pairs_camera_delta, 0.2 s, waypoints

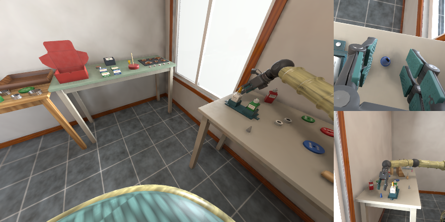R 544 -149 797, -22 31 92, 92 -26 30, 49. Base. Camera 1328, 0 -77 -64

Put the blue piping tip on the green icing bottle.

position x=+1 y=+2 z=+2 rotation rx=+0.0 ry=+0.3 rz=+0.1 | base forward=+0 left=+0 turn_left=+0.0
